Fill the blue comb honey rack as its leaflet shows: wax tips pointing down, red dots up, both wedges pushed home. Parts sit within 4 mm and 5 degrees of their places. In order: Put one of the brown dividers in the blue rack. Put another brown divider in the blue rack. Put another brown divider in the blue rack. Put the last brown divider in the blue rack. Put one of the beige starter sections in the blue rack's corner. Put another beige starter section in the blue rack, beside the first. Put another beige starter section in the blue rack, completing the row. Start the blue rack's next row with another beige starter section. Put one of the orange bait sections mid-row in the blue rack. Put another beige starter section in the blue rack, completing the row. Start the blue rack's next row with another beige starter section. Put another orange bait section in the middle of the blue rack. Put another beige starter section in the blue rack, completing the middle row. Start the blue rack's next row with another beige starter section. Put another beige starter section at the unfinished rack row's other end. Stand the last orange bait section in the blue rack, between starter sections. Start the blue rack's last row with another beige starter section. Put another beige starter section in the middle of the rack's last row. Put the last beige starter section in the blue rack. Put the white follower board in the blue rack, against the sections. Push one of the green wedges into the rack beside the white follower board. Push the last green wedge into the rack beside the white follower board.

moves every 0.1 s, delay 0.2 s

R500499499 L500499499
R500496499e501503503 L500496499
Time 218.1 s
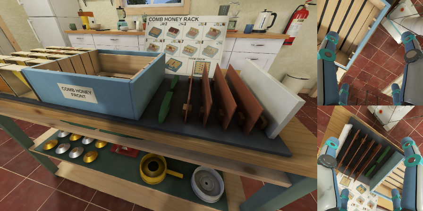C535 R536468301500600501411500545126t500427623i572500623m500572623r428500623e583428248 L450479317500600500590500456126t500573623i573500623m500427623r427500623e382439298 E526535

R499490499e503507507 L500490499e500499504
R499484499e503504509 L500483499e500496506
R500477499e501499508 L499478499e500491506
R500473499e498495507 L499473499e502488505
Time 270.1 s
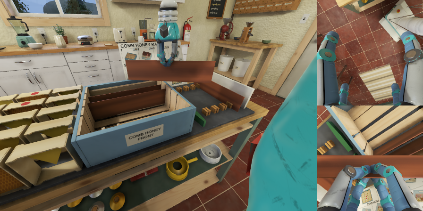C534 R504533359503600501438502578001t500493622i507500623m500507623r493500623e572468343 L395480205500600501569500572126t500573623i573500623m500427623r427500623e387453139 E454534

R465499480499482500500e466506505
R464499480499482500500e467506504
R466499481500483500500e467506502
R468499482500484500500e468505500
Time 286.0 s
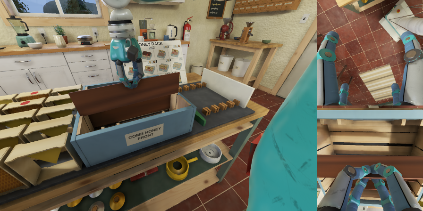C534 R479541332504600505407502537001t500494622i507500622m500508622r493500623e547477345 L395479205500600501569500572126t500573623i573500623m500427623r427500623e387453139 E454534

R501504499499500503500i467498468r534498470
R501505499i467498469r534498471
R500507500499500502500i467498469r534498471
R501510500i467498468m499469473r534497470
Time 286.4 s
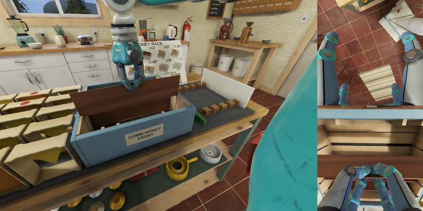C534 R480543332501600504407499537001t500494622i507500622m500508622r493500623e549479345 L395479205500600501569500572126t500573623i573500623m500427623r427500623e387453139 E454534

R501513499i467498469r534497470
R501521500i467498468r534497470
R501529500i467498468r534497470
R501533499i467498468r534497470
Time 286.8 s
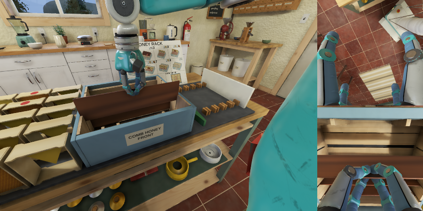C534 R480550332500600503407499537001t500494622i507500622m500508622r493500623e549482345 L395479205500600501569500572126t500573623i573500623m500427623r427500623e387453139 E454534

R501532500i467497468r534497470
R501524500i467497468m499469474r534497470
R501515499t500518488i473498478m500475482r527498479
Rt500506497i490499494m500491495r510499495
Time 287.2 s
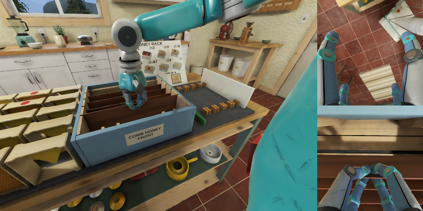C534 R480564332500600503407499537001t500494622i507500622m500508622r493500623e548490343 L395479205500600501569500572126t500573623i573500623m500427623r427500623e387453139 E454534

R501500499t500499500i501500500m500501500r499500500
Rt500498500i502500500m500502500r498500500
Rt500497499i503500499m500503499r497500499
Rt500496499i504500499m500504499r497500499
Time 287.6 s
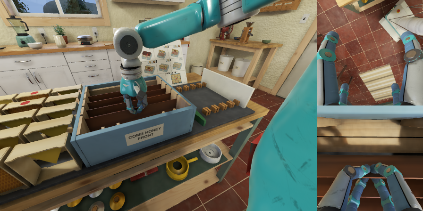C534 R480566332500600503407499537005t500491623i509500623m500510623r490500624e548491343 L395479205500600501569500572126t500573623i573500623m500427623r427500623e387453139 E454534

Rt500491500i509500500m500509500r491500499
Rm500510501r491500500
Rt500495501i506500501m500506501r493500500
Rm500501501r498500501
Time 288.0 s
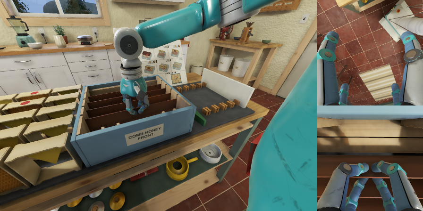C534 R480566332500600503407499537020t500484623i516500622m500517622r484500623e548491343 L395479205500600501569500572126t500573623i573500623m500427623r427500623e387453139 E454534

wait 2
Rr501500500
R500499500
hold
R500497499
R500491499e499492501
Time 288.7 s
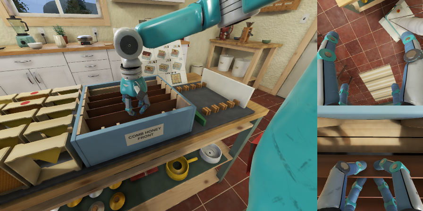C534 R480566332500600503407499537022t500482623i518500623m500518623r482500623e548491343 L395479205500600501569500572126t500573623i573500623m500427623r427500623e387453139 E454534

R500482500
R501468500
R502456500
R506450501
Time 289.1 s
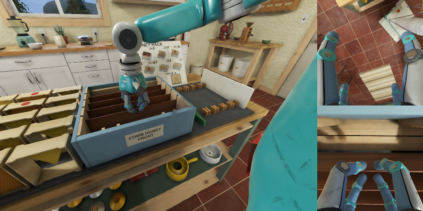C534 R480559332500600503407499537022t500482623i518500623m500518623r482500623e549487344 L395480205500600501569500572126t500573623i573500623m500427623r427500623e387453139 E454534

R513453502
R528468505
R543484508
R550493509
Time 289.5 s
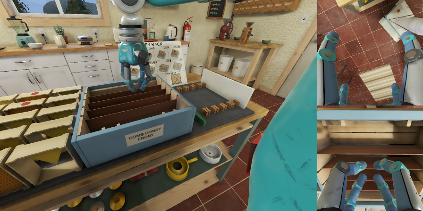C534 R487540333500600504407498537022t500482623i518500623m500518623r482500623e557476345 L395480205500600501569500572126t500573623i573500623m500427623r427500623e387453139 E454534

R551497509
R550498509
R550499509
R549499509
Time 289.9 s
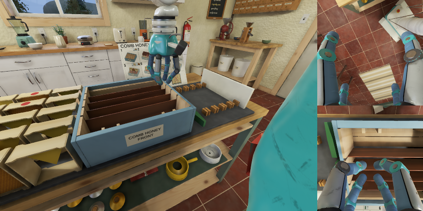C534 R509539337500600503407498537022t500482623i518500623m500518623r482500623e579469341 L395480205500600501569500572126t500573623i573500623m500427623r427500623e387453139 E454534

R546499508
R535499506
R522499504
R510499502
